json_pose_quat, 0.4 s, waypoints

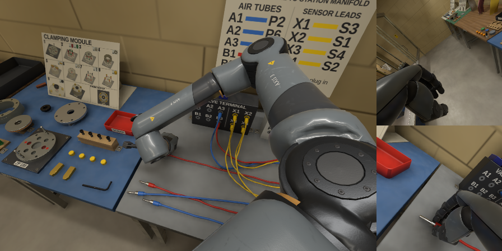R 489 -194 16, 8 4 -100, 58 -82 1, 7, tips 16 35 123, 24 58 125, 6 59 124, -13 42 56. L 246 524 510, 0 1 -100, -68 -73 -1, 22, tips 16 -28 124, 25 -66 124, 6 -66 124, -13 -40 66. Base. Head -35 48. Camera 114 -45 611, 55 -38 -74, -57 -82 0
{"right": {"position": [0.489, -0.194, 0.016], "rotation": [0.009, -0.952, -0.303, -0.045], "gripper": 0.007, "thumb": [0.016, 0.035, 0.123], "index": [0.024, 0.058, 0.125], "middle": [0.006, 0.059, 0.124], "ring": [-0.013, 0.042, 0.056]}, "left": {"position": [0.246, 0.524, 0.510], "rotation": [0.006, -0.930, 0.368, 0.000], "gripper": 0.022, "thumb": [0.016, -0.028, 0.124], "index": [0.025, -0.066, 0.124], "middle": [0.006, -0.066, 0.124], "ring": [-0.013, -0.040, 0.066]}, "base": [0.000, 0.000, 0.000], "head": [-0.610, 0.839]}

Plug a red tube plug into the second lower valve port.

{"right": {"position": [0.488, -0.195, 0.039], "rotation": [0.010, -0.952, -0.303, -0.044], "gripper": 0.000, "thumb": [0.021, 0.066, 0.109], "index": [0.022, 0.039, 0.118], "middle": [0.006, 0.046, 0.117]}, "left": {"middle": [0.006, -0.066, 0.125]}}
